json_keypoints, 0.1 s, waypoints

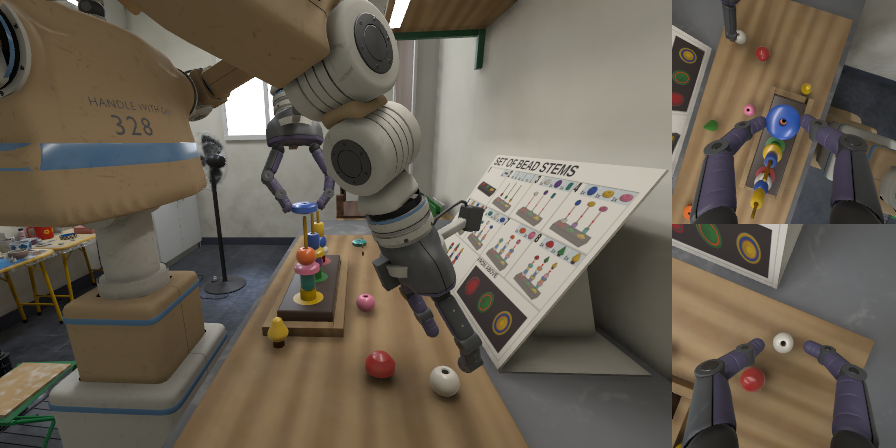R 567 -262 79, 37 14 -92, 34 -94 0, 45, tips 0 -31 146, 0 31 146. L 382 -93 211, 14 -37 -92, -94 -34 -1, 37, tips 0 26 146, 0 -28 146. Base. Camera 465 -577 300, -6 97 -25, 100 6 -2
{"right": {"points": [522.4, -278.0, 189.6, 555.7, -231.1, 79.4, 577.8, -292.3, 79.2], "thumb": [0.0, -31.1, 145.6], "index": [0.0, 30.6, 146.2]}, "left": {"points": [365.2, -48.6, 321.2, 355.0, -102.4, 210.6, 408.9, -82.6, 210.9], "thumb": [0.0, 26.3, 146.1], "index": [0.0, -27.7, 146.4]}, "base": [0.0, 0.0, 0.000]}

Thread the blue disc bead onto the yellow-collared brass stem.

{"right": {"points": [521.4, -277.7, 179.6, 554.6, -230.8, 69.4, 576.7, -291.9, 69.2], "thumb": [0.0, -31.2, 145.6], "index": [0.0, 30.7, 146.2]}, "left": {"points": [364.7, -49.6, 315.0, 362.6, -100.3, 204.3, 401.5, -85.3, 204.5], "thumb": [0.0, 19.4, 144.2], "index": [0.0, -20.6, 144.6]}, "base": [0.4, 0.3, 0.000]}
